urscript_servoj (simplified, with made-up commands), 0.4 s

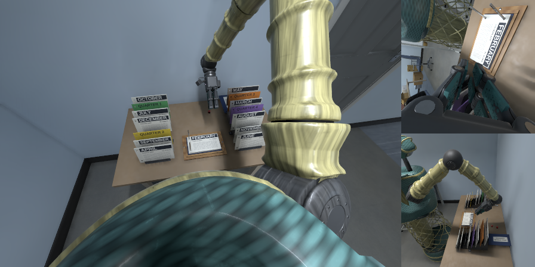R joints 133 25 -2 98 -9 -82 -77, 575 -384 950, -71 28 -65, 61 -23 -76, 13. Torso joints 637. Base. Head -30 54. Camera 114 -37 1476, 51 -29 -81, -50 -87 0
servoj([2.3199, 0.4430, -0.0386, 1.7161, -0.1620, -1.4269, -1.3380])
rq_move(225)
set_torso([0.637])
set_base([0.000, 0.000, 0.0000])
set_head([-0.5251, 0.9420])

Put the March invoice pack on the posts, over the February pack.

servoj([2.5392, 0.4755, -0.1621, 1.8267, -0.2828, -1.2123, -1.3567])
